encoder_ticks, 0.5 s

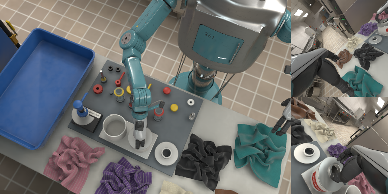R joints 62 22 -52 74 42 -69 22, 619 -138 1040, 0 0 -100, 96 30 0, 46, tips 15 19 124, 23 79 125, 6 81 125. L joints 85 80 -54 134 79 -89 52, 381 318 1244, 0 0 -100, -100 0 0, 96, tips 15 12 123, 21 -106 124, 4 -106 125. Torso joints 423. Base. Camera 868 -6 2198, -34 -16 -93, -43 90 0
2750,2303,1454,2894,2522,1268,2297,46,15,19,124,23,79,125,6,81,125,3020,2961,1433,3574,2952,1037,2636,96,15,12,123,21,-106,124,4,-106,125,423,0,0,2048

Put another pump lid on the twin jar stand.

2768,2179,1397,2816,2455,1285,2375,71,15,3,124,24,90,125,6,90,125,3019,2961,1433,3574,2951,1037,2637,96,15,12,123,21,-106,124,4,-106,125,424,0,0,2048
